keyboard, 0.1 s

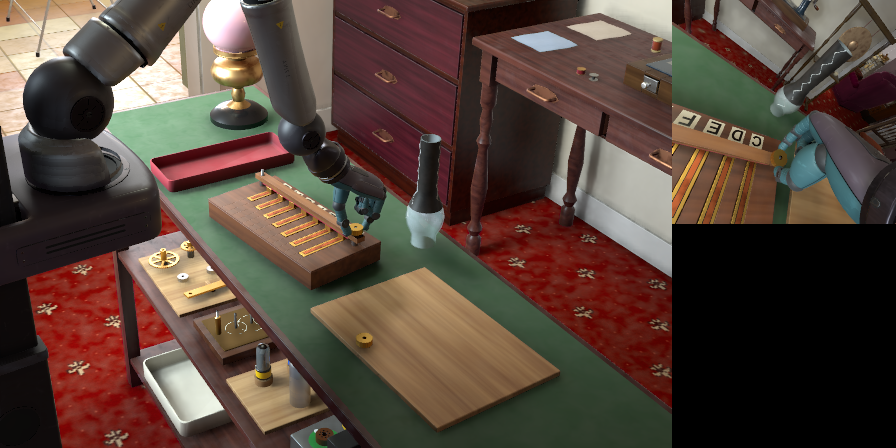R 55 858 1447, 0 100 0, 91 0 42, 14, tips 9 24 124, 16 61 126, 7 45 63, -10 43 56, -22 42 51. Base. Camera 940, 1 51 86, 100 -2 0

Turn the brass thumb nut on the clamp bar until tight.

> z6
